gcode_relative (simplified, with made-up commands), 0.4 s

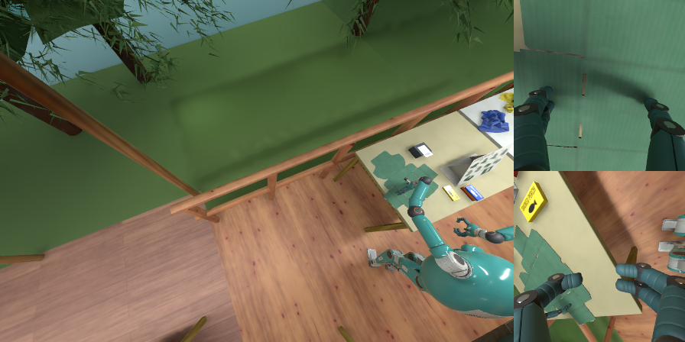R 339 -54 141, 41 0 -91, -91 0 -41, 41, tips 0 -30 129, 12 28 130, -12 28 130. L 638 195 18, 3 2 -100, 73 -68 1, 126, tips 0 75 145, 12 -74 147, -12 -74 146. Base. Camera -5 1348 1616, 37 12 -92, 16 -99 -7

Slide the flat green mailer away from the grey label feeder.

T1 G91 G1 X0.0 Y0.0 Z0.0 A0.0 B0.0 C0.0 S41.6
T2 G91 G1 X0.1 Y-0.4 Z-2.4
